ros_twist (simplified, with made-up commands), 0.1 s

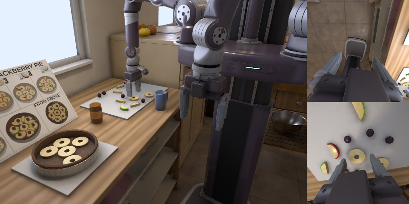R 9 -535 54, -1 -1 -100, -99 -11 1, 72. L 349 2 213, 0 0 -100, 0 -100 0, 94. Base. Camera 849 201 502, -74 -53 -42, -59 81 0

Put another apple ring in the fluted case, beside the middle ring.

right_twist: {linear: {x: 0.000, y: 0.000, z: 0.000}, angular: {x: 0.00, y: 0.00, z: 0.00}}
right_gripper: {position: 0.072}
left_twist: {linear: {x: 0.000, y: 0.000, z: 0.000}, angular: {x: 0.00, y: 0.00, z: 0.00}}
left_gripper: {position: 0.094}
cmd_vel: {linear: {x: 0.000, y: 0.000}, angular: {z: 0.00}}
